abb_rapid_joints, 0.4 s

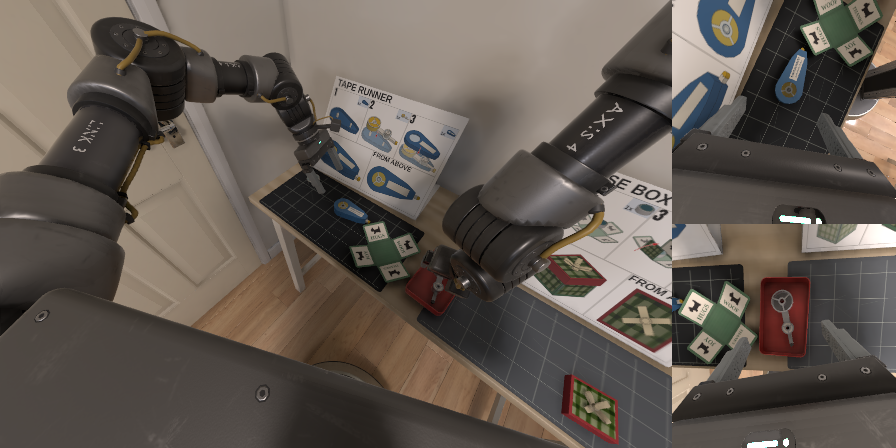R joints 126 -7 -138 144 -51 -25 58, 401 -156 115, 41 -10 -91, -23 -97 0, 100. L joints 102 24 -123 70 -46 41 -135, 628 176 110, -10 -46 -88, -98 21 0, 100. Torso joints 718. Camera 122 20 584, 58 16 -80, 26 -96 0
T_ROB_R: MoveAbsJ [125.6,-7.4,-138.5,143.7,-50.7,-25.3,58.1], vmax, fine, tool0;
T_ROB_R: g_MoveTo 99.8;
T_ROB_L: MoveAbsJ [101.6,24.1,-122.5,70.0,-46.3,40.9,-134.6], vmax, fine, tool0;
T_ROB_L: g_MoveTo 100.3;
Set_torso [718.0];

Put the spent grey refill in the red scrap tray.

Stop;
